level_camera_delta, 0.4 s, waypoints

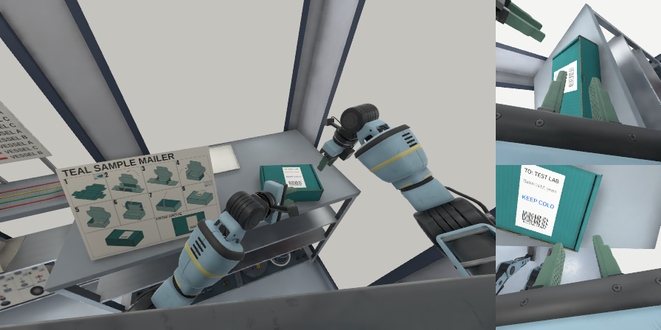R 286 433 481, -10 98 16, 85 0 53, 40. L 138 453 354, 69 45 56, -16 86 -49, 32. Base. Head -5 42. Camera 599, 0 67 74, 100 0 0

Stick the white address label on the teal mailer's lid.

done
